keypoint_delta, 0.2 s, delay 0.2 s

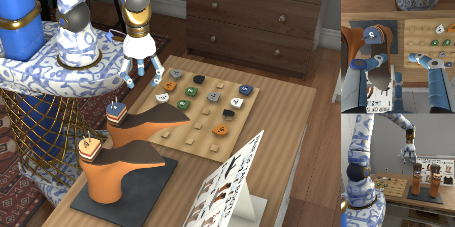R -94 808 1062, 1 100 -2, 81 1 58, 53, tips 0 -35 146, 30 17 146, -30 18 147. Base. Camera 1100, -1 66 75, 100 2 0

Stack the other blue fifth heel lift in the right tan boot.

R601524565504502507500500497t500500500i500500500m500500500 B500500500
